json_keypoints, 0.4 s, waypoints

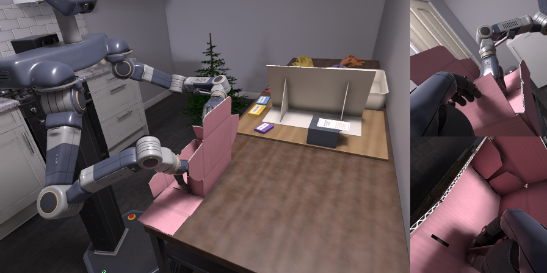R 455 -237 19, 19 -7 -98, 43 90 2, 0, tips 16 38 124, 21 50 125, 4 51 123, -13 50 121, -27 51 109. L 491 -10 120, -6 -57 -82, 8 82 -57, 69, tips 15 -5 124, 21 -87 125, 4 -90 125, -13 -90 122, -28 -90 109. Base. Camera 639 -879 587, -16 86 -49, 99 14 -8
{"right": {"points": [432.1, -229.0, 136.1, 450.5, -246.5, 18.4, 459.1, -228.4, 18.8], "thumb": [15.8, 37.9, 124.1], "index": [21.3, 50.2, 125.1], "middle": [4.2, 51.1, 123.2], "ring": [-12.7, 49.8, 120.8], "little": [-27.2, 51.2, 108.9]}, "left": {"points": [498.3, 58.0, 218.7, 494.5, 26.4, 94.8, 487.2, -46.1, 145.3], "thumb": [15.0, -4.7, 124.2], "index": [20.9, -87.3, 125.2], "middle": [4.4, -89.5, 125.1], "ring": [-12.7, -89.6, 121.7], "little": [-27.7, -90.0, 108.9]}, "base": [0.0, 0.0, 0.000]}

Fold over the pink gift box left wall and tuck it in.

{"right": {"points": [432.7, -229.2, 120.8, 449.1, -247.6, 3.0, 457.6, -229.5, 3.0], "thumb": [16.9, 58.0, 116.1], "index": [20.3, 39.7, 120.4], "middle": [4.3, 50.0, 122.6], "ring": [-12.2, 48.8, 120.5], "little": [-27.3, 51.2, 108.9]}, "left": {"points": [490.2, 17.5, 193.0, 484.4, -13.3, 68.7, 472.9, -86.6, 120.3], "thumb": [15.3, -4.9, 124.2], "index": [20.7, -91.3, 125.2], "middle": [4.4, -89.6, 125.1], "ring": [-12.7, -89.7, 121.2], "little": [-28.0, -91.6, 108.4]}, "base": [-0.1, 0.0, 0.000]}
